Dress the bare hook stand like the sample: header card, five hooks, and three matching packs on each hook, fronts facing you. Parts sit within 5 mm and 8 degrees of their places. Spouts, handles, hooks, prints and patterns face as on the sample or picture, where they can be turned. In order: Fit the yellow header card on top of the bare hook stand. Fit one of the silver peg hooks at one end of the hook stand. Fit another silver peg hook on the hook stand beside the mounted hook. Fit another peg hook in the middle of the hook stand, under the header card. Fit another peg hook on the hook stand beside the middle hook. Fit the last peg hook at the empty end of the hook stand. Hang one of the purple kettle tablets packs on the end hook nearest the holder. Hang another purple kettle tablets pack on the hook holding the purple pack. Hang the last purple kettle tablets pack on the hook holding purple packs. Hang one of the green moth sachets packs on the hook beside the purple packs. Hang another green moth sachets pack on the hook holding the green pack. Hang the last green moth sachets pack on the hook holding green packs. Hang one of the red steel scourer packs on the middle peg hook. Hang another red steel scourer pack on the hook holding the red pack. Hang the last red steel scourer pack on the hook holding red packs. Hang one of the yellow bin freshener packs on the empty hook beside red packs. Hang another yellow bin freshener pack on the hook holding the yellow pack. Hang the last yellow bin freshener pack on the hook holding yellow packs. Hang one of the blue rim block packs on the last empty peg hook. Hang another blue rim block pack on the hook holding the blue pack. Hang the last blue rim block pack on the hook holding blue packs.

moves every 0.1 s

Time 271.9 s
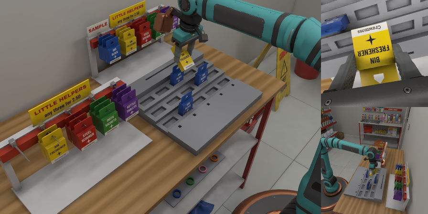C542 R528667500490599508429499430057

R470486439507499508500
R470486439508500508500
R470486439507500508500
R470486439507500508500
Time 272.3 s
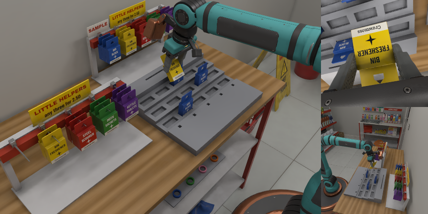C542 R517663479481597517429499429057

R469487440507500508500
R469488440508499508500
R468489440508499508500
R467490440507499508500
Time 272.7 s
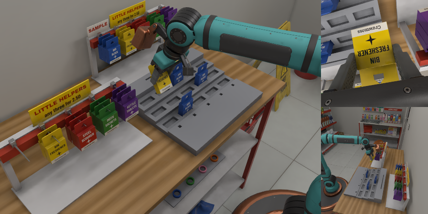C542 R506659458472592526430499429057

R466490440507500508500
R465492441507500508500
R464493441508499508500
R463495442508499508500
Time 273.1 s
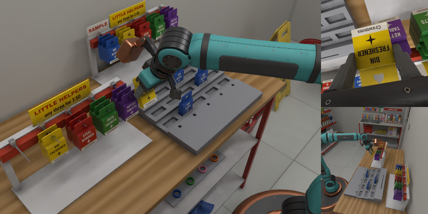C542 R494656437464587535430499429057

R462497443508499508500
R460500444507500509500
R459502446507499509500
R457506448507499508500
